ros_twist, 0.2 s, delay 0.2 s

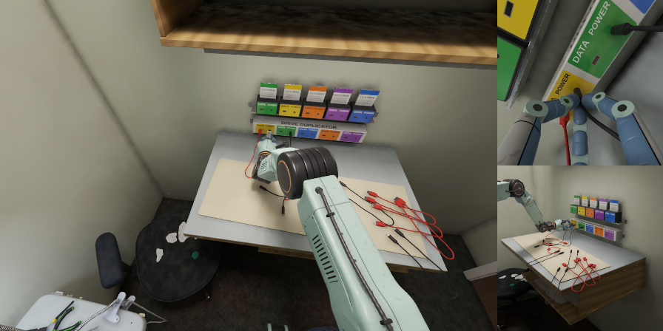R 779 228 905, 99 -2 -14, -14 0 -99, 4, tips 0 -10 147, 9 6 147, -8 5 146. Base. Head 8 50. Camera 46 221 1555, 64 9 -77, 14 -99 0

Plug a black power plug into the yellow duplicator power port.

twist: {linear: {x: 0.018, y: -0.001, z: 0.001}, angular: {x: 0.00, y: 0.00, z: 0.00}}
gripper: {position: 0.003}
thumb: {thumb_x: 0.000, thumb_y: 0.000, thumb_z: 0.000}
index: {index_x: 0.000, index_y: 0.000, index_z: 0.000}
middle: {middle_x: 0.000, middle_y: 0.000, middle_z: 0.000}
cmd_vel: {linear: {x: 0.000, y: 0.000}, angular: {z: 0.00}}
head: {pan: 0.00, tilt: 0.00}
